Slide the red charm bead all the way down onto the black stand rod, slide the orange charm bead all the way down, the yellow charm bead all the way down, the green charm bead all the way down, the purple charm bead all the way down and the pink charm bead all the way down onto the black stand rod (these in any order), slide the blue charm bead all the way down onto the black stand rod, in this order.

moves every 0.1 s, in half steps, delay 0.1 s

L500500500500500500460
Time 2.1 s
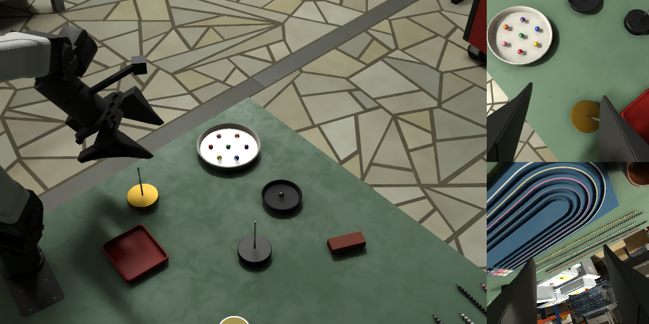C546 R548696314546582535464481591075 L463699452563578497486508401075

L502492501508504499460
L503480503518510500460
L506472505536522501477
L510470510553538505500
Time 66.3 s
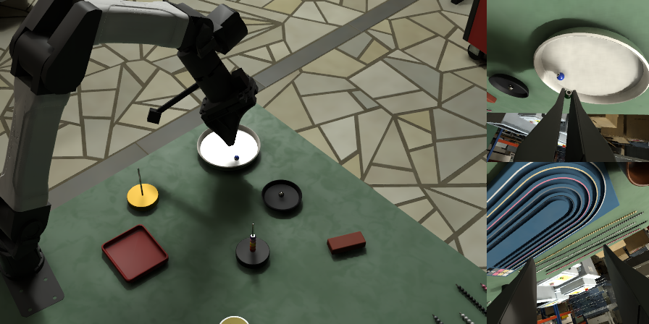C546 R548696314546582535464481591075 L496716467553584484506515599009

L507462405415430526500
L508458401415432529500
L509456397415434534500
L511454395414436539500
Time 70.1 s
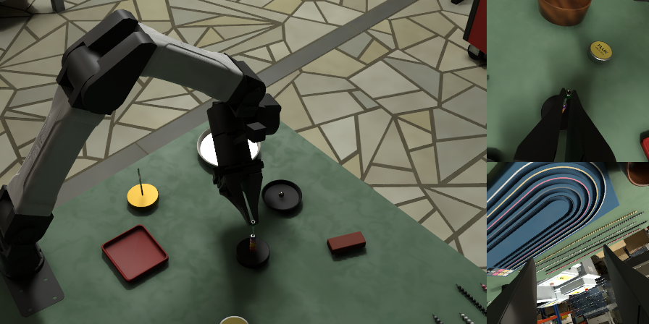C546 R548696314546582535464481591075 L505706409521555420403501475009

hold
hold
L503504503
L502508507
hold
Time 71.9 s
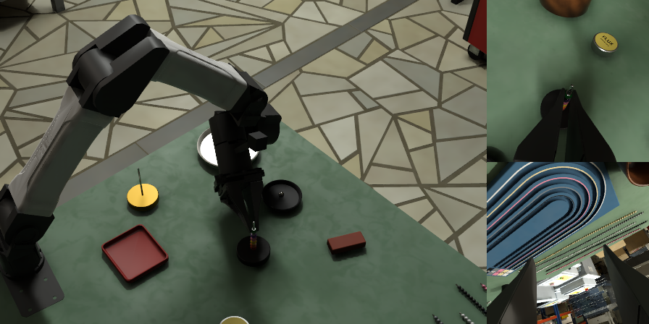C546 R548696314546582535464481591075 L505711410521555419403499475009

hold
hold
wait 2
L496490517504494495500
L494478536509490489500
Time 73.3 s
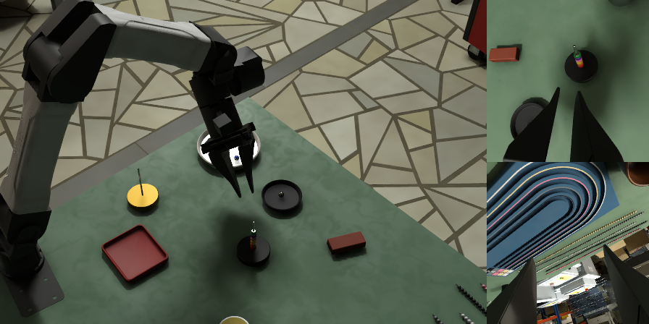C546 R548696314546582535464481591075 L502705426537577448408537489019

L493524616610530482500
L494522624614528487500
L493520629613526494500
L492520630612524501500
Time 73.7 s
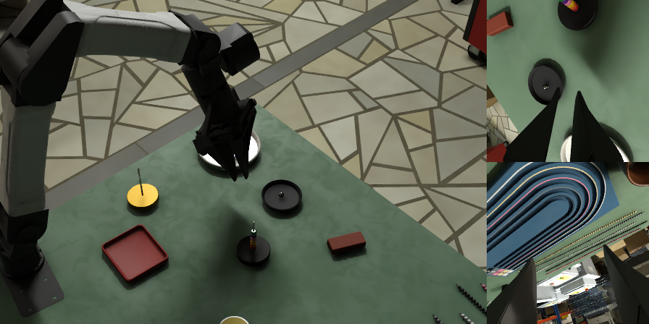C546 R548696314546582535464481591075 L500708440542590487414544525019

L492518627609524509500
L494516619604522515500
L495522607587518519500
L497530593568512522500
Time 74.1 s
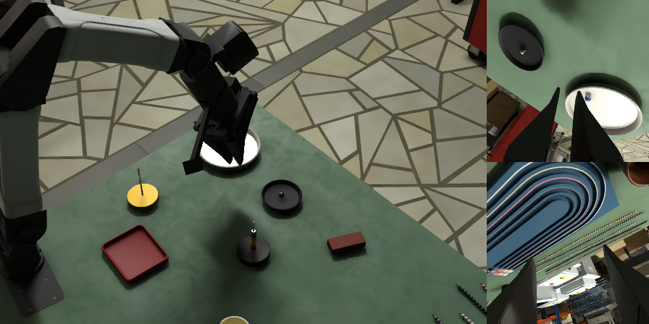C546 R548696314546582535464481591075 L499711452539590520416526549019

L499530574545506518500
L500530554527502514500
L501518537
hold
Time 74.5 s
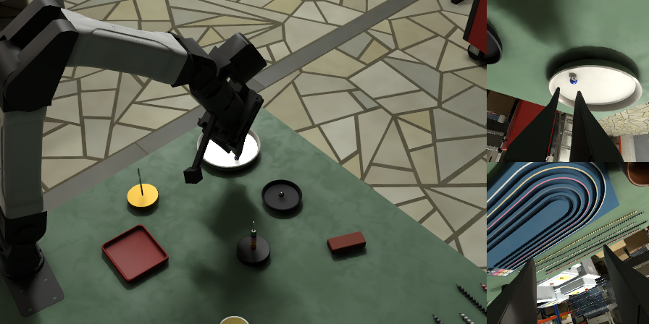C546 R548696314546582535464481591075 L498716462532586540418504556019

L506500515
hold
hold
hold
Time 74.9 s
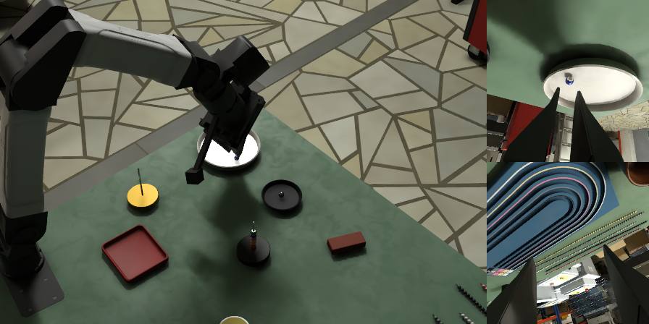C546 R548696314546582535464481591075 L498717464531585543418501557019

L504510511
L506520512
L506528515
L506528512
L506522512
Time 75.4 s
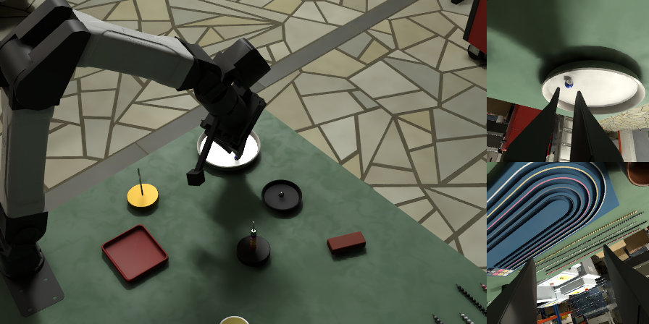C546 R548696314546582535464481591075 L498720465530585543417501556019

L505514509
L505508507
hold
hold
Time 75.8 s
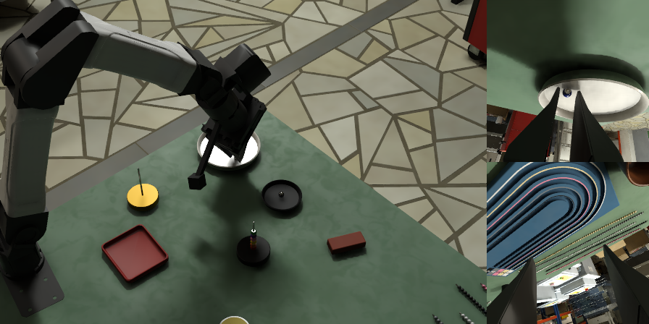C546 R548696314546582535464481591075 L498722465530585543417501556019

hold
L502502504502500501481
hold
hold
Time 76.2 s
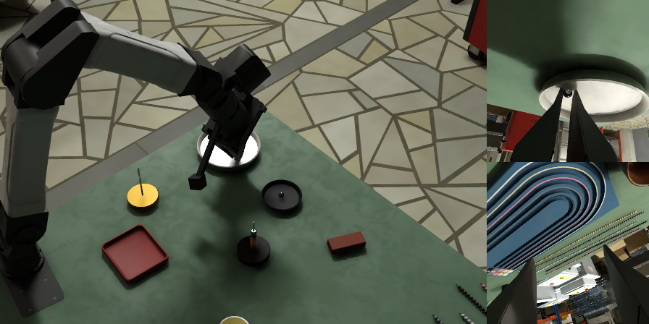C546 R548696314546582535464481591075 L499722466531585543418501557009

hold
L499502504
L499498502500500500500
L500482497495498493500
L501464486486496489500
L505450463464492481500
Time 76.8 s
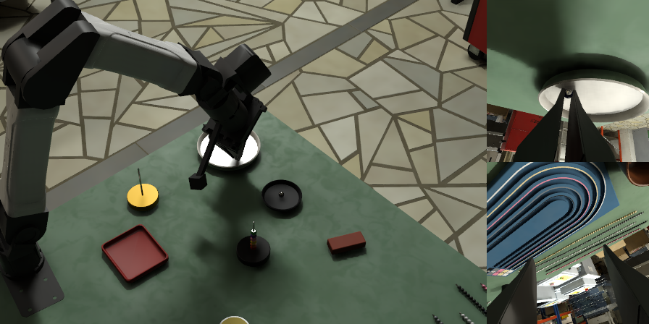C546 R548696314546582535464481591075 L499722466531585543417502556009

L506442438439488476500
L505444409418486477500
L501446385401484482500
L501448366394484488500
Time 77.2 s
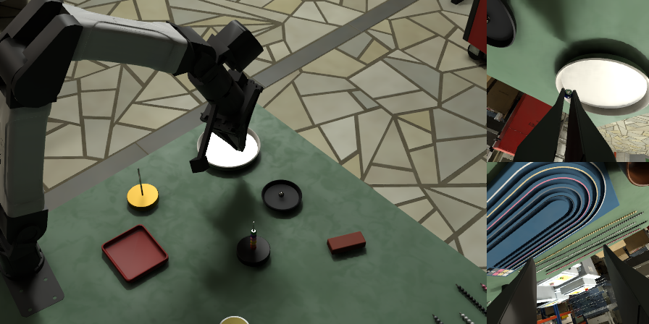C546 R548696314546582535464481591075 L501713462540587528416523549009

L501446356389484494500
L501450354385484502500
L501450356386482507500
L500450364385480515500
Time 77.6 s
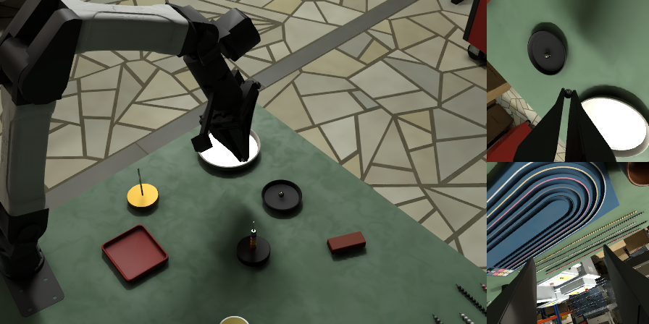C546 R548696314546582535464481591075 L502707446544589489415545528009

L501448372387480522500
L502448383389478528500
L502450393393476534500
L501454403398476540500
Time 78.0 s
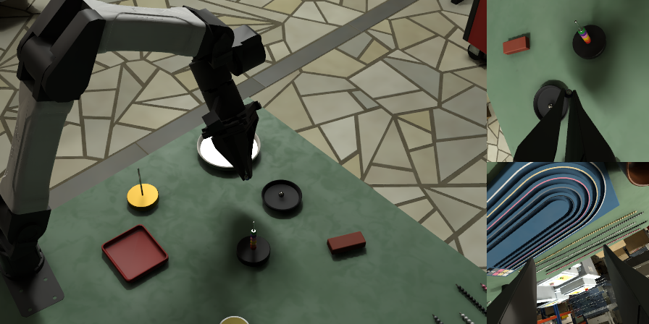C546 R548696314546582535464481591075 L503702430539578451410544499009

L505462411403478543500
L508476421418484544500
L510492428433490541500
L509500445451494532500
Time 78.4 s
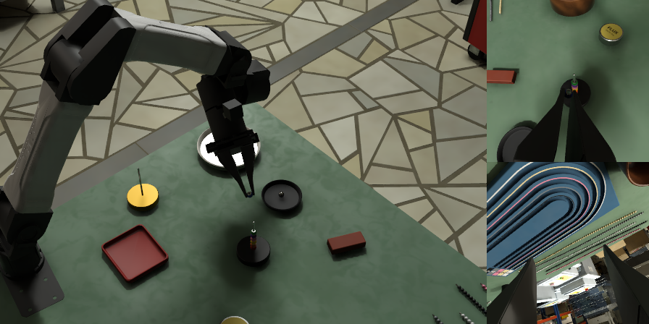C546 R548696314546582535464481591075 L504700418530559425405521478009

L507504459468498523500
L506502477
L506500487
L504498493492498504500
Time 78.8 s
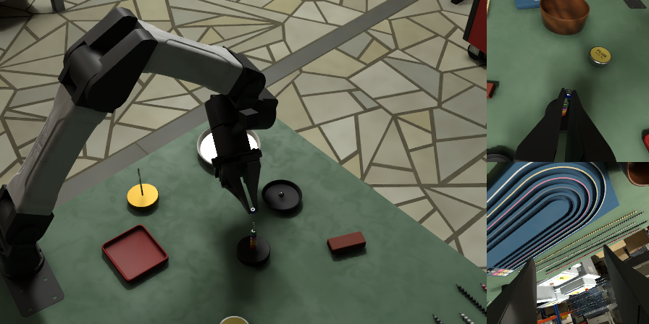C546 R548696314546582535464481591075 L504702412524550417403506476009

hold
hold
L505506494
L506512489
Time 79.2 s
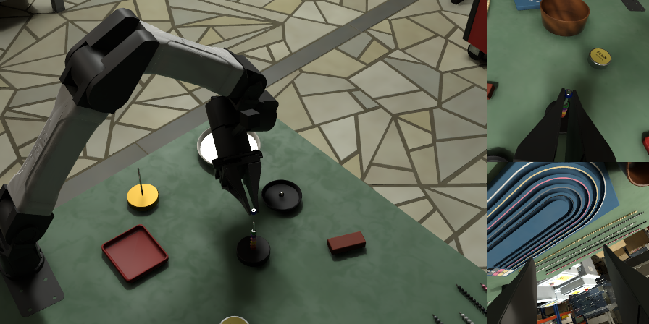C546 R548696314546582535464481591075 L505702411524549416403506475009

L506518489
L506516492
L508512496
hold
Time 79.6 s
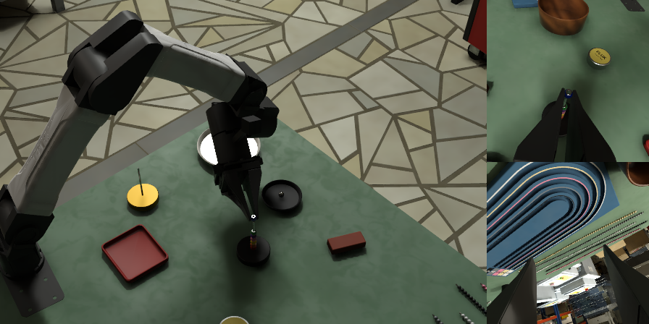C546 R548696314546582535464481591075 L505704410523549416403504476009

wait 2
L503498503
L500500503
L502504504
L503510500
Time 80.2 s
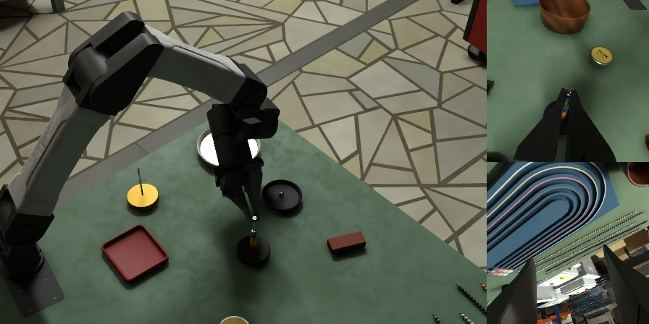C546 R548696314546582535464481591075 L505705410524549416403505475009

L504510498
hold
hold
hold
